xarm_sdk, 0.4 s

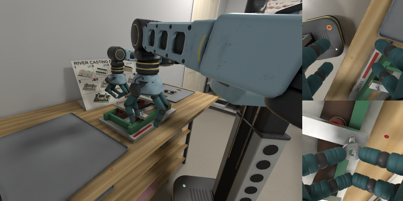R 575 -51 104, 0 1 -100, 97 -24 0, 11, tips 19 -14 108, 19 14 108, -19 5 108, -19 -6 108. L 394 238 171, 0 0 -100, 98 -22 0, 56, tips 19 36 131, 19 -36 131, -19 -36 131, -19 36 131. Base. Camera 351 587 376, 8 -92 -39, -99 -10 4
right.set_servo_cartesian([575.1, -50.8, 104.3, -179.9, -0.4, 76.2])
right.set_gripper_position(87)
right.move_thumb(18.6, -14.0, 108.1)
right.move_index(18.6, 13.7, 108.2)
right.move_middle(-18.6, 5.0, 107.9)
right.move_ring(-18.6, -6.1, 107.8)
left.set_servo_cartesian([393.5, 238.4, 171.2, -179.9, 0.1, 77.3])
left.set_gripper_position(422)
left.move_thumb(18.5, 35.5, 130.7)
left.move_index(18.6, -36.2, 130.7)
left.move_middle(-18.6, -36.0, 130.8)
left.move_ring(-18.6, 35.6, 130.8)
base.move(0.0, 0.0, 0.0)

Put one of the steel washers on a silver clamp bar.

right.set_servo_cartesian([575.6, -49.0, 98.6, -180.0, 2.1, 76.2])
right.set_gripper_position(0)
right.move_thumb(18.6, -10.7, 106.1)
right.move_index(18.6, 6.5, 103.6)
right.move_middle(-18.6, -1.9, 102.9)
right.move_ring(-18.6, 0.8, 102.9)
left.set_servo_cartesian([393.6, 238.4, 171.1, -179.9, 0.0, 77.3])
left.set_gripper_position(428)
left.move_index(18.6, -36.5, 130.7)
left.move_middle(-18.6, -36.3, 130.9)
left.move_ring(-18.6, 35.9, 130.8)
base.move(0.1, -0.1, 0.0)
